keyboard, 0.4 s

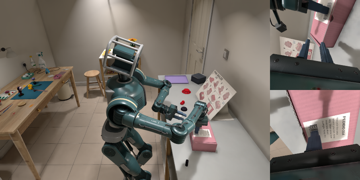R 378 850 892, 0 100 0, 99 0 -14, 0. L 309 804 994, 91 38 -15, -37 93 5, 30. Base. Camera 935, -3 49 87, 100 5 0

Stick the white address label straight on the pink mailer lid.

R> a14 r52 s35 z30
